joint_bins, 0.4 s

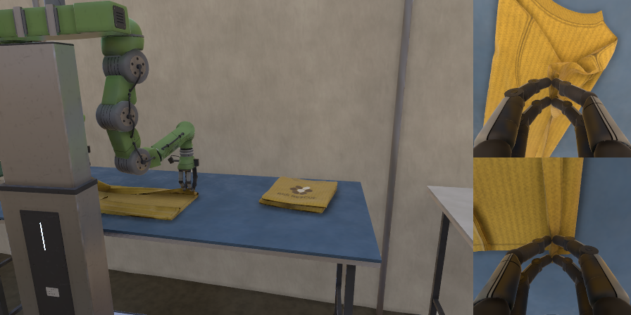R joints 19 -20 24 103 129 136 114, 358 -291 55, 0 0 -100, 100 -6 0, 0, tips 18 -7 147, 18 8 147, -18 7 148, -18 -8 147. L joints 2 -51 62 95 130 134 -36, 320 208 107, 0 0 -100, 96 27 0, 0, tips 18 6 147, 18 -9 147, -18 -8 148, -18 6 146. Torso joints 769. Base. Camera -994 -793 548, 95 20 -24, 20 -98 -2

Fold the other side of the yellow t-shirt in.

131 122 119 133 139 112 136 0 128 128 128 128 128 128 128 128 128 128 128 128 133 120 89 151 153 89 173 0 128 128 128 128 128 128 128 128 128 128 128 128 128 128 128 128
